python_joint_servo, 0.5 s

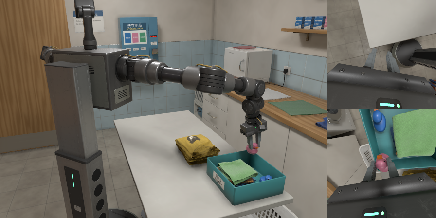R joints 86 104 -102 80 -66 1 20, 227 -786 959, 11 -10 -99, -72 68 -15, 30. L joints 96 64 -117 126 -42 -6 76, 437 277 981, 20 -43 -88, -93 -35 -4, 30. Torso joints 819. Base. Camera -912 -930 1533, 83 45 -34, 47 -88 -2
right.servo_j([1.501, 1.819, -1.784, 1.399, -1.157, 0.013, 0.346])
right.gripper.move(0.030)
left.servo_j([1.675, 1.110, -2.036, 2.201, -0.741, -0.113, 1.328])
left.gripper.move(0.030)
torso.move(0.819)
base.move(0.000, 0.000, 0.000)

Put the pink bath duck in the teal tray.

right.servo_j([1.492, 1.827, -1.819, 1.355, -1.106, 0.042, 0.323])
right.gripper.move(0.025)
base.move(0.000, 0.000, 0.001)
